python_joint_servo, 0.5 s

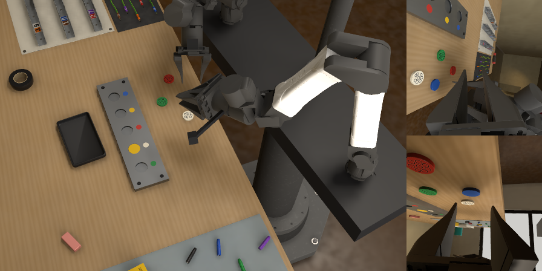R joints 20 -17 160 0 62 -32, 275 -159 42, 34 62 -71, -88 48 -1, 47. L joints 43 11 142 -39 63 -97, 368 -46 136, 27 -89 -36, 17 -32 93, 22. Camera 771 685 1231, -30 -47 -83, -86 50 3
right.servo_j([0.351, -0.299, 2.795, -0.004, 1.090, -0.557])
right.gripper.move(0.047)
left.servo_j([0.758, 0.187, 2.480, -0.684, 1.092, -1.696])
left.gripper.move(0.022)

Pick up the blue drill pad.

right.servo_j([0.393, -0.064, 2.795, -0.261, 1.113, -0.507])
